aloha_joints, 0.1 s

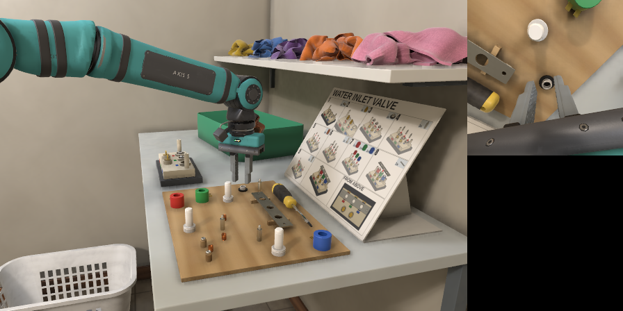R joints -4 20 86 0 74 -27, 845 59 50, 0 0 -100, -52 86 0, 26. Camera 323 -680 376, 54 80 -28, 83 -56 -1
[-0.075, 0.344, 1.504, 0.003, 1.287, -0.468, 0.23]

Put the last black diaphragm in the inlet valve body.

[-0.083, 0.361, 1.480, 0.003, 1.295, -0.459, 0.23]
